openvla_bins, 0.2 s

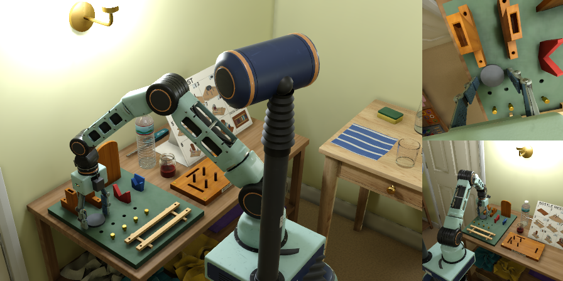R -376 244 1752, 0 85 53, 62 -41 66, 79. Base. Camera 1964, 0 -85 -53

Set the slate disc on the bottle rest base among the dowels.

128 128 128 128 128 128 145 128 128 128
